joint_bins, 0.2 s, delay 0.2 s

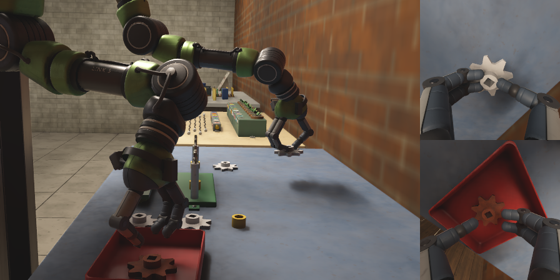R joints 25 -11 96 -39 -92 -79, 317 -407 48, 0 0 -100, 57 82 0, 35, tips 0 -27 129, 12 26 130, -12 25 131. L joints -17 20 65 -29 -55 -132, 630 102 86, 0 0 -100, 93 36 0, 18, tips 0 18 128, 12 -17 131, -12 -17 131. Torso joints 815. Base. Camera 388 -1014 320, 3 98 -18, 100 -2 2

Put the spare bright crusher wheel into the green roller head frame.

120 121 136 127 134 118 71 128 128 128 128 128 128 128 128 128 119 113 155 125 112 135 8 128 128 128 128 128 128 128 128 128 128 128 128 128
